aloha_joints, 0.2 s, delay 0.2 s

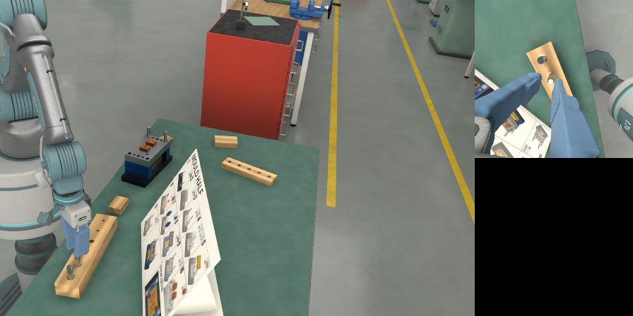R joints 44 29 108 0 43 -100, 406 -356 106, 0 1 -100, -83 55 1, 23. Torso joints 195. Base. Camera 906 -1093 924, -14 83 -53, 97 23 11
[0.760, 0.512, 1.887, 0.003, 0.745, -1.747, 0.26, 0.195, 0.000, 0.000, 0.000]

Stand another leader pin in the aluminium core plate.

[0.759, 0.584, 1.906, 0.003, 0.655, -1.747, 0.26, 0.195, 0.000, 0.000, 0.000]
